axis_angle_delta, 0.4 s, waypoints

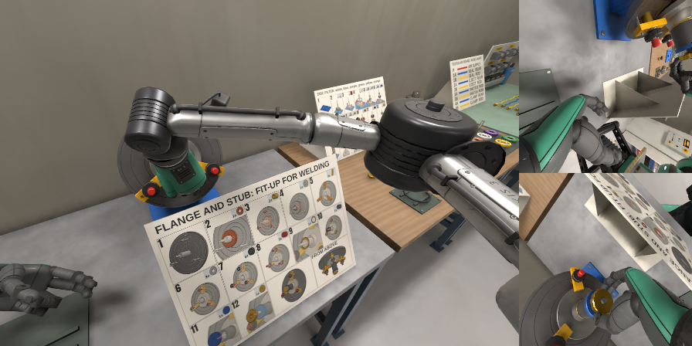R 519 82 254, 84 32 -43, -29 -39 -87, 42, tips 16 20 124, 24 76 125, 6 77 125, -10 40 61, -21 40 55. L 324 275 163, -48 -88 6, -46 31 83, 75, tips 15 -2 124, 23 -92 126, 6 -91 125, -10 -40 66, -22 -39 60. Base. Head -10 36. Camera 104 -15 547, 77 -14 -62, -17 -99 1

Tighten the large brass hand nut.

right position: 0.0 -0.2 0.0; rotation: 0.85 0.32 -0.41 49.1; gripper: 2.7; thumb: 0.1 2.4 -0.6; index: -0.2 -1.4 -0.3; middle: 0.0 -1.4 -0.4; ring: 0.0 0.1 -0.3; little: 0.0 0.0 -0.2
left position: -0.1 0.0 0.1; gripper: 7.5; thumb: 0.0 -0.1 0.0; index: 0.1 0.0 0.0; middle: 0.0 -0.1 0.0; ring: 0.0 0.0 0.0; little: 0.0 0.0 0.0
base: 0.0 0.0 0.0
